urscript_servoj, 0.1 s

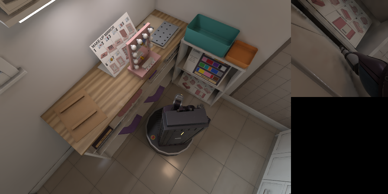R joints -13 44 -45 67 118 57 -32, 284 -440 -35, 38 -33 -86, 66 -56 50, 25, tips 47 87 63, 23 121 81, 3 128 85, -15 122 82, -33 101 74. Torso joints 31. Base. Camera -364 225 1817, 43 0 -90, -7 -100 -4
servoj([-0.2315, 0.7734, -0.7888, 1.1638, 2.0545, 0.9964, -0.5655])
rq_move(176)
set_thumb([0.047, 0.087, 0.063])
set_index([0.023, 0.121, 0.081])
set_middle([0.003, 0.128, 0.085])
set_ring([-0.015, 0.122, 0.082])
set_little([-0.033, 0.101, 0.074])
set_torso([0.031])
set_base([0.000, 0.000, 0.0000])

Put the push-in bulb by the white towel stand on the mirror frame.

servoj([-0.2381, 0.7727, -0.7929, 1.1140, 2.0140, 0.9916, -0.5001])
rq_move(177)
set_thumb([0.047, 0.087, 0.062])
set_ring([-0.014, 0.121, 0.083])
set_little([-0.034, 0.104, 0.070])
set_base([0.000, 0.000, -0.0001])
